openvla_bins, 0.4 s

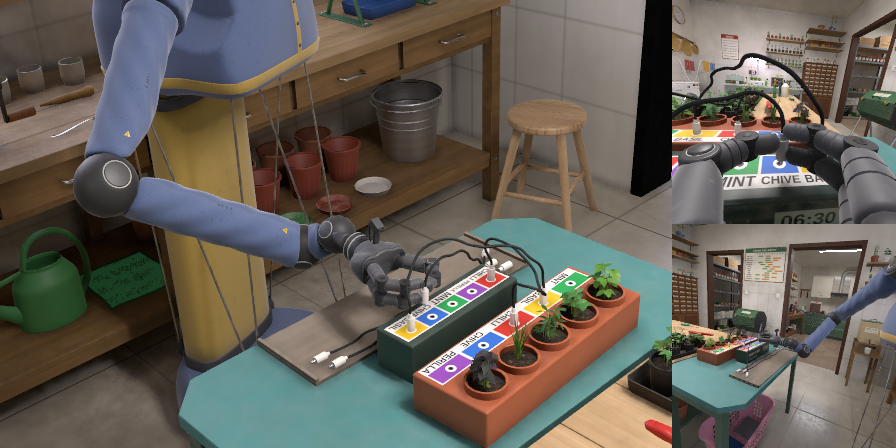R 159 120 1785, 59 38 -71, -80 32 -50, 4, tips 0 -16 159, 15 8 161, -15 13 160. Base. Camera 1878, -7 -88 -47

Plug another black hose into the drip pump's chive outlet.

136 134 120 128 128 128 0 128 128 128 128 128 128 128 128 128 128 128 128
